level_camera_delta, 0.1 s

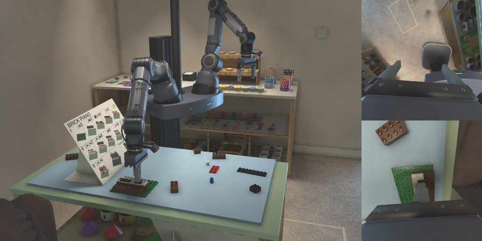R -191 650 1261, -1 100 0, -34 -1 -94, 0. L 363 402 1988, 0 100 0, -76 0 -65, 110. Base. Camera 719, -1 31 95, 100 3 0

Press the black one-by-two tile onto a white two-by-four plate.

R499493502500500500500 L500500499500500500500 B500500500
